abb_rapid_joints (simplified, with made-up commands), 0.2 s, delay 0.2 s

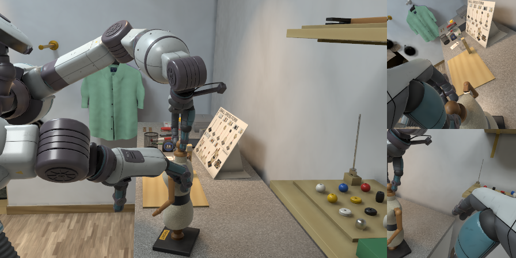R joints -18 97 42 98 139 -45 -22, 680 -447 323, 9 52 -85, 88 35 31, 119, tips 21 -14 152, 30 130 154, 6 130 155. L joints 141 -6 -118 63 122 -115 164, 714 -113 339, 0 0 -100, 31 -95 0, 24, tips 22 -37 153, 34 -81 155, 9 -81 154. Torso joints 493. Base. Camera 804 -1164 660, -5 97 -25, 100 7 5
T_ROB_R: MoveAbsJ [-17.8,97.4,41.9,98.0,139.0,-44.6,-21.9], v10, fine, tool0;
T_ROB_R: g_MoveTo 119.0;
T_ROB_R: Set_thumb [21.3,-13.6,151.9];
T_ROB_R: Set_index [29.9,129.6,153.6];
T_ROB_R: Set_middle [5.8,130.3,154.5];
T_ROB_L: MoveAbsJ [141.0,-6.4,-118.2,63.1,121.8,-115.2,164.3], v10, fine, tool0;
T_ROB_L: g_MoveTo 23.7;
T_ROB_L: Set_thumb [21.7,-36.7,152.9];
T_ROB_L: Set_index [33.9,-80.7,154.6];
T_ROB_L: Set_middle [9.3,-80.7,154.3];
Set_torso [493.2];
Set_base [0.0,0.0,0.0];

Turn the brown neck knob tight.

T_ROB_R: MoveAbsJ [-17.7,97.4,41.9,98.1,138.9,-44.6,-21.7], v20, fine, tool0;
T_ROB_R: Set_thumb [21.2,-13.5,151.9];
T_ROB_R: Set_index [30.0,129.5,153.6];
T_ROB_R: Set_middle [5.7,130.2,154.5];
T_ROB_L: MoveAbsJ [139.9,-3.2,-112.6,69.4,111.1,-114.3,154.6], v150, fine, tool0;
T_ROB_L: g_MoveTo 8.7;
T_ROB_L: Set_thumb [22.7,-46.3,150.8];
T_ROB_L: Set_index [33.4,-75.8,153.6];
T_ROB_L: Set_middle [9.2,-77.8,153.2];
